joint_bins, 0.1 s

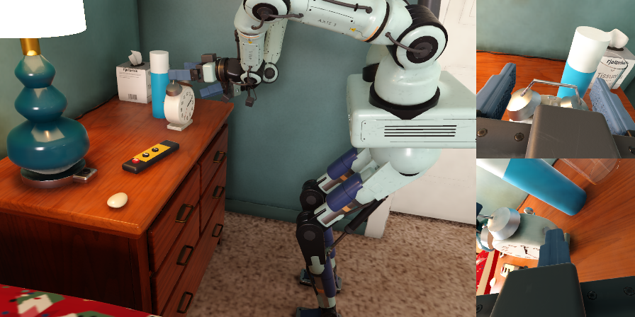R joints 8 56 0 112 -31 -63 28, 484 -84 252, 86 42 -29, 13 -73 -67, 0. L joints 10 60 29 110 1 -75 -46, 525 19 347, 98 -11 -14, -11 -99 0, 94. Torso joints 278. Camera 126 1066 630, 17 -87 -46, -97 -22 5

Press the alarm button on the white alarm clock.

127 130 129 122 129 132 129 0 128 128 128 127 128 129 128 214 128
